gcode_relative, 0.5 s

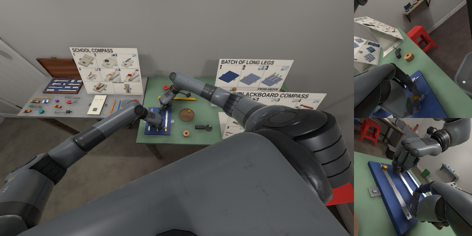R 542 -135 21, -2 15 -99, -14 98 15, 0, tips 35 77 94, 29 110 121, 6 40 65, -13 38 59. L 429 -34 33, 0 0 -100, 42 91 0, 2, tips 15 -33 124, 25 -58 125, 6 -45 63, -14 -43 56. Base. Head -24 61. Camera 108 -26 696, 44 -19 -88, -40 -92 0

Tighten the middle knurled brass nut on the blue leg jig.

T2 G91 G1 X0.0 Y0.0 Z0.0 A0.0 B0.2 C-0.1 S11.5
T2 M100 (thumb) 0.3 7.0 0.0
T2 M100 (index) 0.9 -6.9 0.0
T2 M100 (middle) 0.0 0.7 5.8
T2 M100 (ring) -0.1 1.7 5.3
M100 (base) 0.0 -0.1 0.0
